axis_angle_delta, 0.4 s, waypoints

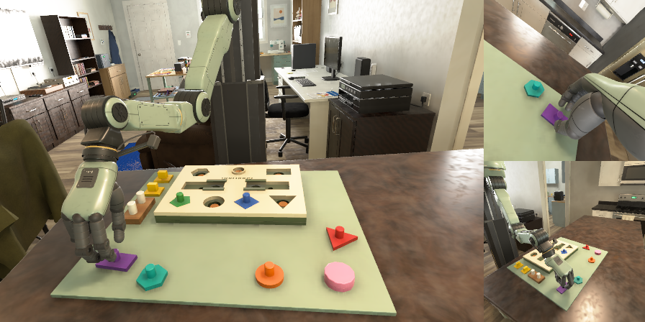R 808 -126 57, -1 0 -100, 100 1 -1, 32, tips 19 30 149, 31 82 150, 8 82 149, -13 48 79. Base. Camera 1224 211 426, -90 -14 -41, -12 99 -7

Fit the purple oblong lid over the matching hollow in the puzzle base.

position: 0.0 0.0 -1.6; rotation: -0.15 -0.98 -0.10 0.1; gripper: 1.8; thumb: 0.0 0.7 0.0; index: 0.0 -1.0 0.0; middle: 0.0 -0.6 0.0; ring: 0.0 0.0 0.0
base: 0.0 0.0 0.0
